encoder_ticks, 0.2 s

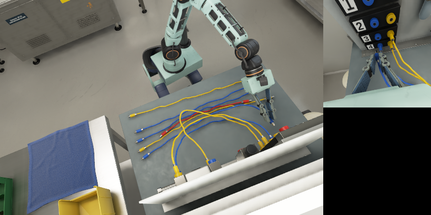R joints -70 16 -59 103 -9 22 30, 644 132 131, 76 -6 -65, -8 -100 0, 13. Torso joints 89. Camera 803 -270 934, -47 5 -88, 45 87 -19
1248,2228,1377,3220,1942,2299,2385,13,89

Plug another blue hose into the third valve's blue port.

1289,2270,1392,3183,1969,2307,2393,0,89
